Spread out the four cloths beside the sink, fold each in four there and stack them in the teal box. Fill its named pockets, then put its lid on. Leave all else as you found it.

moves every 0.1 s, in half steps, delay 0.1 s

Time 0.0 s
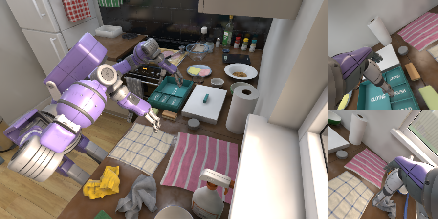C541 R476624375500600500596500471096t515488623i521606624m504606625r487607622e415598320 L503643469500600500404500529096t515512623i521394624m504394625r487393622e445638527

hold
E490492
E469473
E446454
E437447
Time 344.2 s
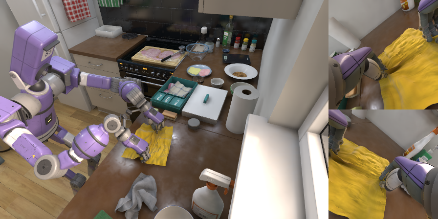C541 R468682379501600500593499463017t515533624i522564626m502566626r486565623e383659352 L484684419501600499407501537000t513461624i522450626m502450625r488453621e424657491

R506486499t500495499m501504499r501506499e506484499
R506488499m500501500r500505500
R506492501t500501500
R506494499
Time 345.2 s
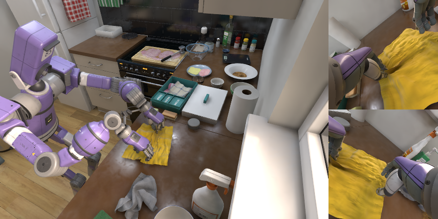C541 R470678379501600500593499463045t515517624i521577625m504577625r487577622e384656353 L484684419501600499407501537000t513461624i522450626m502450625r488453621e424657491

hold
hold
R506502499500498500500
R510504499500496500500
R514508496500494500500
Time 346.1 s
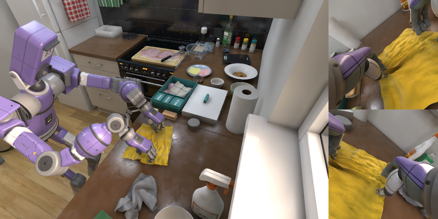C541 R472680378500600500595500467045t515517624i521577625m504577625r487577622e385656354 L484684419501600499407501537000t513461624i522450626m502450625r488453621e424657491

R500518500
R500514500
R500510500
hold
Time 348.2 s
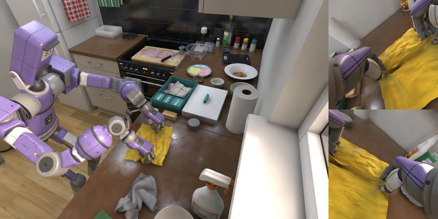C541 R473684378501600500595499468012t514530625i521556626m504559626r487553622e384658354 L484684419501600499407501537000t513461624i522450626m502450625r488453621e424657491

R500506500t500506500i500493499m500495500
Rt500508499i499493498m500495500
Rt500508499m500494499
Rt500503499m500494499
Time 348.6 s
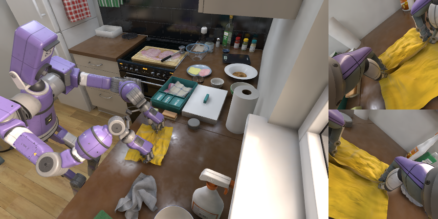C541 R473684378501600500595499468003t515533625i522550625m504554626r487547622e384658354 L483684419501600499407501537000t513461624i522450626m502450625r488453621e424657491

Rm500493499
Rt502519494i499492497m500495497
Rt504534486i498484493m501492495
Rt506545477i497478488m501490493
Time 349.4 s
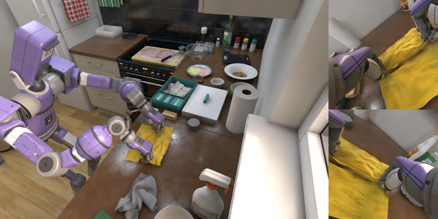C541 R473684378501600500595499468000t515536625i522549625m502551625r487547622e384658354 L483684419501600499407501537000t513461624i522450626m502450625r488453621e424657491

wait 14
R500500500 L500498500
R500494500 L500492500500498500500
R500482500t505541478 L502482500
R500472500500502498500 L500474502
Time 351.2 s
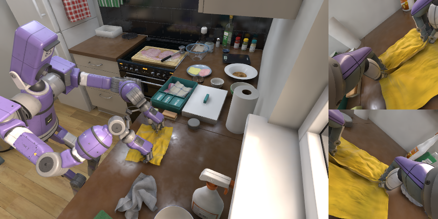C541 R473683378500600500595500468000t515537625i522550625m501551625r487547622e384657354 L484683419501600499407501536000t513461624i522450626m502450625r488453621e424657491

R500466500 L500468502
R500462500 L500464500
R500460500500502498500 L502462500500500498500
R500460500497502496500 L504460499
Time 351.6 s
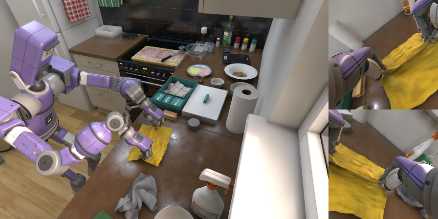C541 R473676378501600500594499467000t515537625i522550625m501551625r487547622e386654354 L484677419501600499407501536000t513461624i522450626m502450625r488453621e425654491

R500462500497500496500 L504460499499500496500e506476497
R502462500497500494500 L506460497497498494500e504476501
R504462497497500492500 L508464499497498492500
R504462497497500490500 L510464499497500490500
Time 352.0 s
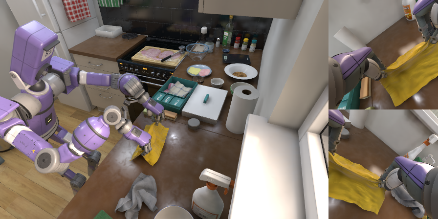C541 R473668378504600498594495466000t515537625i522550625m501551625r487547622e387651354 L485668419504600498407505535000t513461624i522450626m502450625r488453621e426649490

R504464497497500490500 L512464496497500490500
R506468499497500490500 L514466496496500488500
R508468499496500488500e499486494 L516468496496500486500
R510470499496500486500e497488492 L516472496494500487500
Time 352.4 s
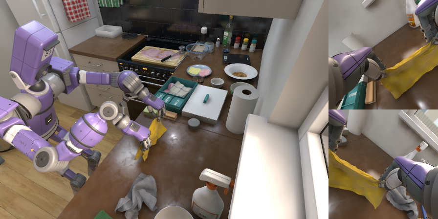C541 R474660378511599496593488466000t515537625i522550625m501551625r487547622e387648354 L487660418512599496407513535000t513461624i522450626m502450625r488453621e427646490

R510476497496500486500 L516476496494500489500
R508484497497500490500 L514482496497500490500
R508488497497500492500 L510488497499500492500
R506492499497500494500 L508492497499500494500
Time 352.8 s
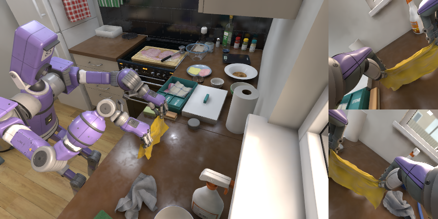C541 R476655377520598493592478467000t515537625i522550625m501551625r487547622e386646353 L491655417520598492409522534000t513461624i522450626m502450625r488453621e427645490

R502496500
hold
hold
hold
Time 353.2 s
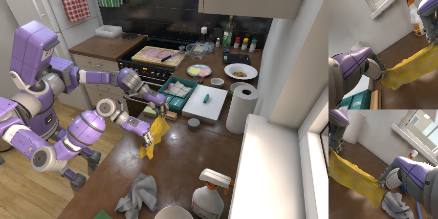C541 R477654377523597492591476467000t515537625i522550626m501551625r487547622e386646352 L492654417523597492409524534000t513461624i522450626m502450625r488453621e427645490

hold
hold
hold
hold
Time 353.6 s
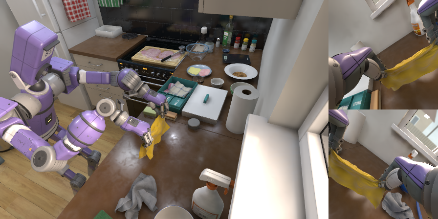C541 R477654377523597492591476467000t515537625i522550626m501551625r487547622e386646352 L492654417523597492409524534000t513461624i522450626m502450625r488453621e427645490

hold
hold
hold
hold
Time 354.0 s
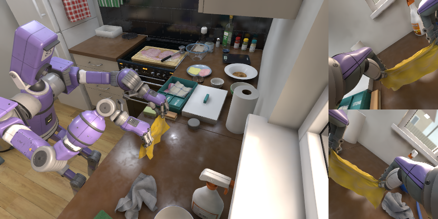C541 R477654377523597492591476467000t515537625i522550626m501551625r487547622e386646352 L492654417523597492409524534000t513461624i522450626m502450625r488453621e427645490

hold
hold
hold
hold
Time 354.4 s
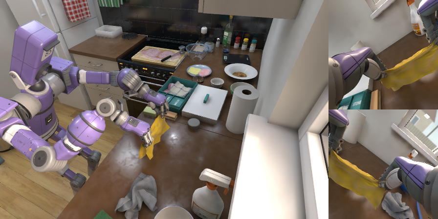C541 R477654377523597492591476467000t515537625i522550626m501551625r487547622e386646352 L492654417523597492409524534000t513461624i522450626m502450625r488453621e427645490

R498506500500500498500 L498506500498500498500
R496514503499500494500 L496512501497500494500
R494522503497500490500 L492520503497500490500
R490526503494498489500 L490526503496500488500
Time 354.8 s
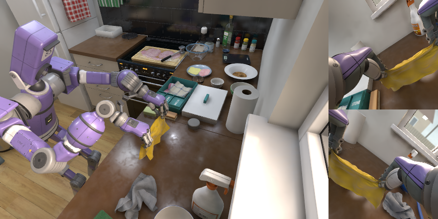C541 R477656377526596491590473467000t515537625i522550626m501551625r487547622e386648352 L492655417526596491410527534000t513461624i522450626m502450625r488453621e427647491

R484530504496500488500 L486530504494500489500
R480530505496500486500 L480532505494502489500
R477528507496500488500 L477530507496500488500
R471528508497500490500 L471526510496500488500
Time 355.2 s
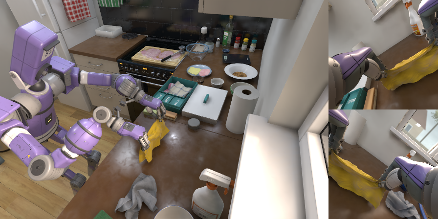C541 R474662378535593488588463468000t515537625i522550626m501551625r487547622e381654348 L488662418534593487413536533000t513461624i522450626m502450625r488453621e425654497

R469526509497500490500 L469524510497500490500
R469524509497500490500 L469524510497500492500
R469524510497500490500e478518485 L467526509497500492500e486520528
R469524509497500492500 L469526509497500490500e486520528
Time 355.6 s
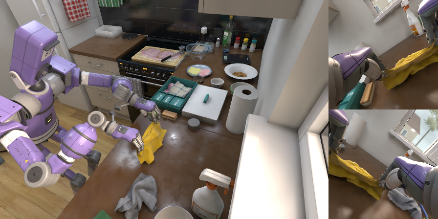C541 R467667380541590486585456469000t515538625i522550626m502549624r487547622e376661345 L482667420541590485416543532000t513461624i522450626m502451625r488453621e422660503

R469526509497500492500 L469524509497500490500
R469524510497500492500 L469524510497500492500
R469524510497500492500 L469524510497500492500
R469524509497500490500 L469524510497500492500
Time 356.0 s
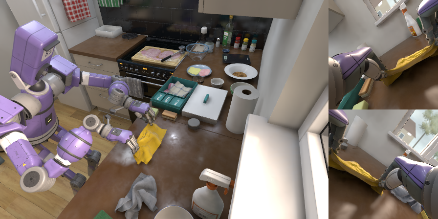C541 R461672382547587483582450471000t515538625i522550626m502549624r487547622e371665342 L475672422547587482419550531000t513461624i522450626m502451625r488453621e418665508

R469522509497500490500 L469522509497500492500
R469524510497500492500 L469524509497500490500
R471522510497500492500 L471522508497500492500
R471520508497500492500e483512494 L473520508497500492500
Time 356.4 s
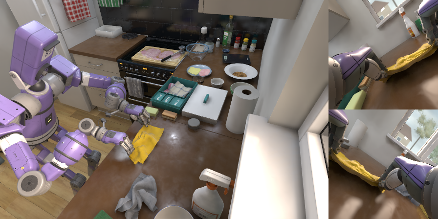C541 R454677384553583481578444472000t515538625i522550626m502549624r487547622e366670341 L469677424552583480422556529000t513461624i522450626m502451625r488453621e414670513

R475516506497500494500 L477516507e488510516
R480512505499500496500 L481512507499500496500e492504511
R487510506500500498500 L484510504499500496500
R492506503498500498500 L490508503
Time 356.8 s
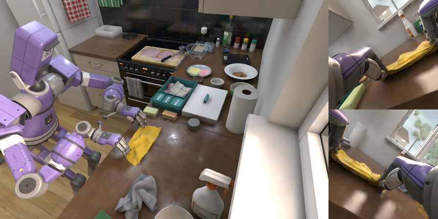C541 R449680385556580480576441473000t515538625i522550625m502549624r487547622e362673340 L464680425556580479425559529000t513461624i522450626m502451625r488453621e411673516

R496504501
hold
L500502500
hold
Rt505539479m503491495
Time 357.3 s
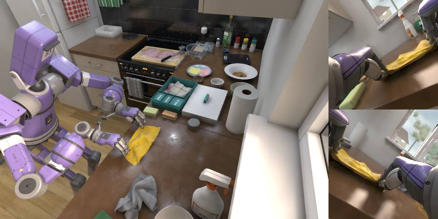C541 R449680386557580480575440473000t515538625i522550625m502549624r487547622e362673340 L463681426556580479425560528000t513461624i522450626m502451625r488453621e410674517

Rt503528486i497485492m502497497r500505500 Lt505472487i497516493m503506496r499495501
Rt501506496i499503499m502510500r500511500 Lt503495496i499497498m502492499r499490501
Rt499489500i499516500m501513500r499518500 Lt502511500i500484500m501486500r499480500
Rt499485501i498518500m501517501r500514500 Lt501515500i497481499m501486499r500482501
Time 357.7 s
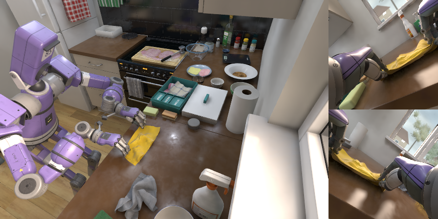C541 R449680386556580480575440473000t515540623i523553625m504555624r487554622e362673340 L463681426556580479425560529000t514460623i523448625m503446625r487446622e410674517

Rt500483502i498517500m500514501r501509499 Lt501517501i498482499m501485500r501489500
Rt500493501i499507500m500507501r501506500 Lt500508501i499493500m501492501r501496500
Rt500499500i499501500m500501500r500504500 Lt500502501i500499501m500497501
Li500502501
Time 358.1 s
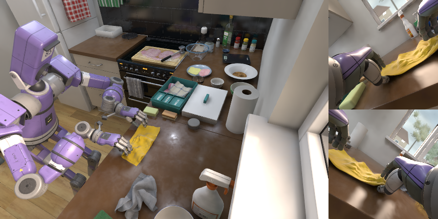C541 R449680386557580480575440473031t515524625i521570625m504570626r488567622e362673340 L463681426556580479425560528031t515476624i521429625m504430625r488432622e410674517

Lt500499500i500502500
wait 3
R477498507 L477498507
R458496514 L457496512
R459492512502500502500 L459490512500500502500
